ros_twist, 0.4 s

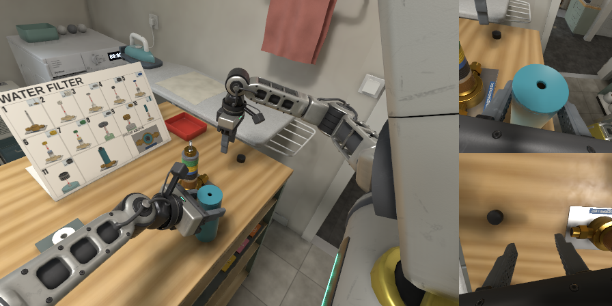R 465 -368 123, 0 0 -100, -21 98 0, 56. L 364 -138 126, -21 -85 -49, -97 24 0, 58. Base. Camera 171 179 584, 36 -69 -63, -83 -54 13

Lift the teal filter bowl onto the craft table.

right_twist: {linear: {x: 0.025, y: 0.152, z: 0.112}, angular: {x: -0.01, y: -0.01, z: -2.10}}
right_gripper: {position: 0.056}
left_twist: {linear: {x: 0.000, y: -0.001, z: -0.015}, angular: {x: 0.01, y: 0.02, z: 0.00}}
left_gripper: {position: 0.084}
cmd_vel: {linear: {x: 0.000, y: 0.000}, angular: {z: 0.000}}
